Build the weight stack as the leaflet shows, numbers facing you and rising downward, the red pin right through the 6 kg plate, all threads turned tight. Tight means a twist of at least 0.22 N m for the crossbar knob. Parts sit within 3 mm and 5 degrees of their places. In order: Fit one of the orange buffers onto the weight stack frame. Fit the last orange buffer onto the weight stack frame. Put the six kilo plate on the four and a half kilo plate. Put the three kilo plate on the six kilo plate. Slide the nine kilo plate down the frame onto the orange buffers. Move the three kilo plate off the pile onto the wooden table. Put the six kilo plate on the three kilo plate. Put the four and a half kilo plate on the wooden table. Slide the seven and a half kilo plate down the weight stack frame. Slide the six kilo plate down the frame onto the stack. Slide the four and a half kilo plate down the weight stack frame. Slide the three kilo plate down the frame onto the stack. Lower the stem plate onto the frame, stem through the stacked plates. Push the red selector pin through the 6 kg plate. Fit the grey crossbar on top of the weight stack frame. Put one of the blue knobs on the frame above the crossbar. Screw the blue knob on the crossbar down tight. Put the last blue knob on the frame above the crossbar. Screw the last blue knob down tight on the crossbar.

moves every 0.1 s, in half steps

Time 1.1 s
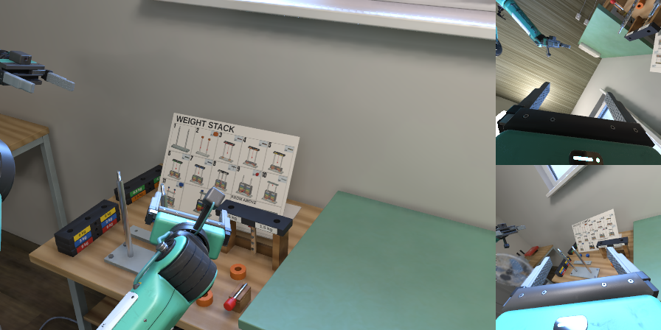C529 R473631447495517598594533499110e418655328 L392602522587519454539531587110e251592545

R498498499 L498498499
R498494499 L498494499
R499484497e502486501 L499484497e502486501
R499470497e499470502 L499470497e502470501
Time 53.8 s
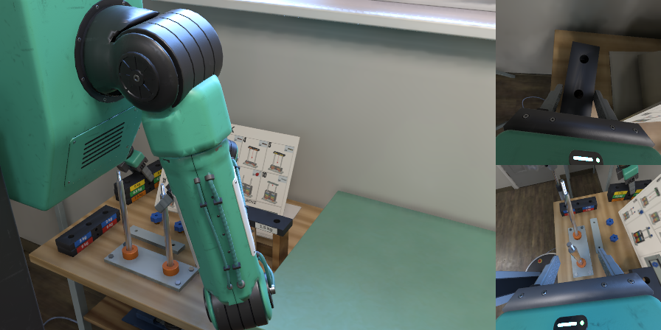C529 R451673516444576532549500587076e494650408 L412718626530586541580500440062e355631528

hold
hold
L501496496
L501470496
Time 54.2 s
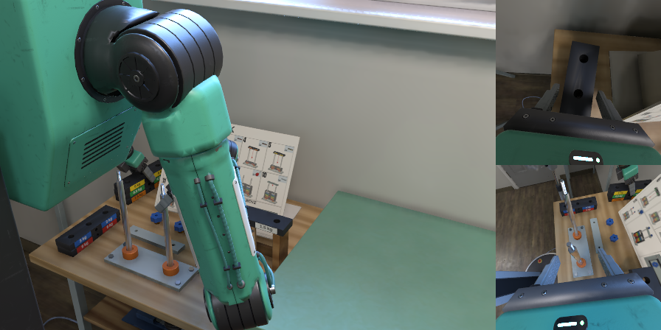C529 R451674516444576532549500587076e494650408 L412718625530586541580500440074e355631528

L496442492502500501506
L481436465500498500500
L466446433500496500500e409510457
L453466412500496500500e404510442
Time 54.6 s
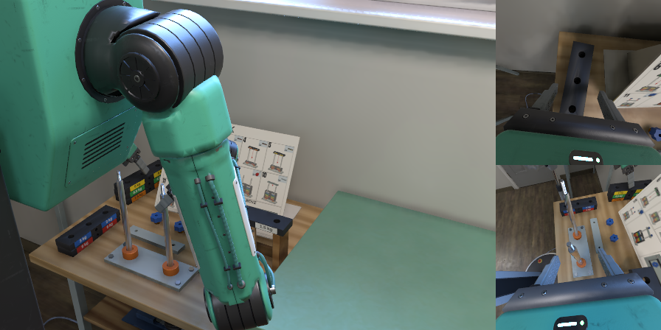C529 R451674516444576532549500587076e494650408 L407705616529586542581501442080e341633522

L450484400500496500500e411512432
L452498394500494500500e422510427
L454504393500494500500e428506424
L457508393500494500500
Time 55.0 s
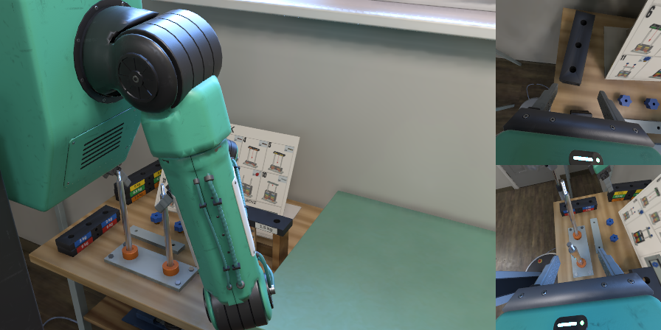C529 R451673516444576532549500587076e494650408 L397705594527586543584501445080e322635506

L460508392500494500500
L459504390500494500500
L459500394500494500500
L458496398500494500500
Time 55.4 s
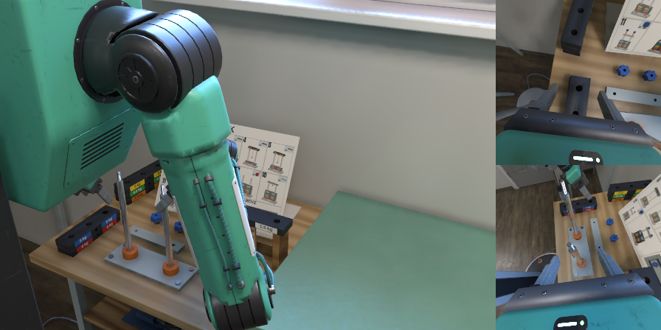C529 R451673516444576532549500587076e494650408 L388706571525586544586500449080e310634488

L463496409500494500500
L476516443
L493534475
L499528494
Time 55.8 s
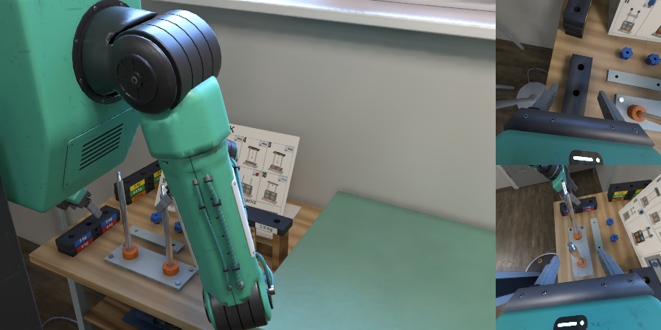C529 R451673516444576532549500587076e494650409 L383710561524586544587500451080e305633477

L501510498
hold
hold
hold
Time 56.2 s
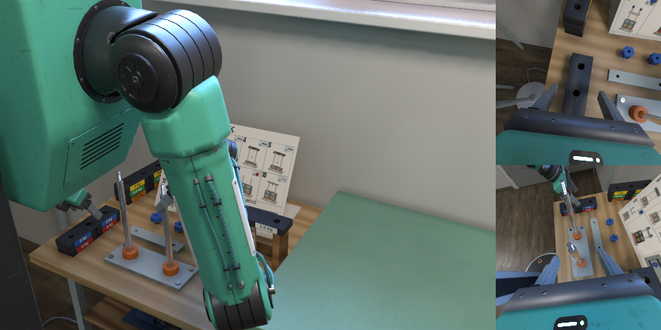C529 R451673516444576532549500587076e494650409 L383711561524586544587500451080e306633477

hold
L501518498500500500496
L499538497499502502500
L501542496
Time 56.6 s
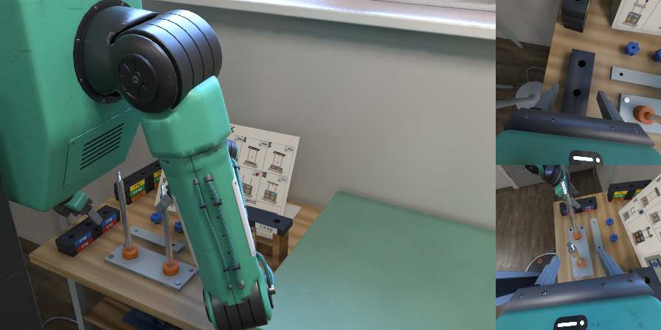C529 R451674516444576532549500587076e494650409 L383716561524587544587501451076e307634477

L501534498500502500500
L501530498
L499528497
L499516497
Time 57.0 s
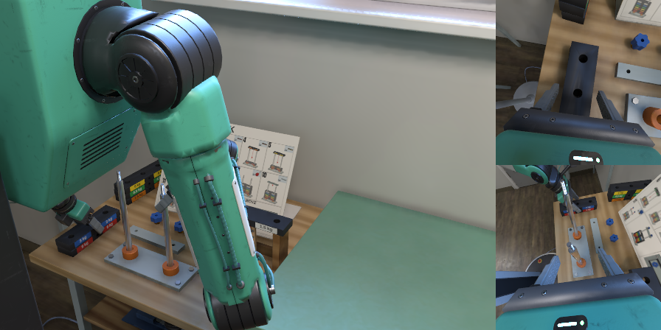C529 R451673516444576532549500587076e494650409 L383723561525587543587500450076e310636478

hold
hold
L501498498500500500460
L501498498500500500460
